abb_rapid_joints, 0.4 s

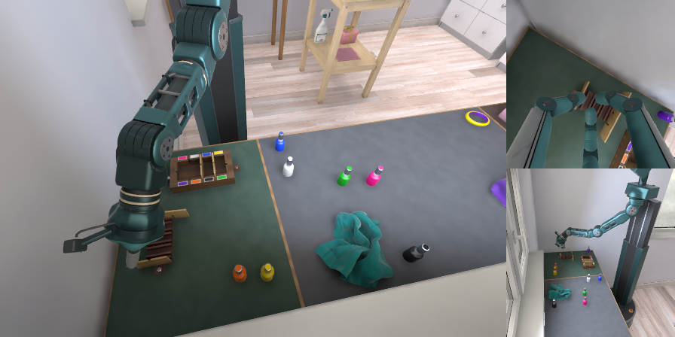R joints 52 40 46 -2 -40 146, 408 -518 140, -19 -38 -91, -89 45 0, 20, tips 0 -19 152, 16 9 152, -15 9 152. Torso joints 785. Base. Camera 689 -418 622, -47 36 -80, 61 79 -1
MoveAbsJ [52.2,39.9,46.5,-1.6,-40.3,146.3], vmax, fine, tool0;
g_MoveTo 19.6;
Set_thumb [0.0,-18.6,152.5];
Set_index [15.5,9.0,152.5];
Set_middle [-15.4,8.9,151.9];
Set_torso [785.4];
Set_base [0.0,0.0,0.0];

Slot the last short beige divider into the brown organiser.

MoveAbsJ [52.3,39.8,47.5,-1.5,-41.1,146.2], vmax, fine, tool0;
g_MoveTo 19.8;
Set_thumb [0.0,-18.1,152.6];
Set_index [14.9,8.7,151.7];
Set_middle [-15.8,8.8,152.0];
Set_torso [741.6];
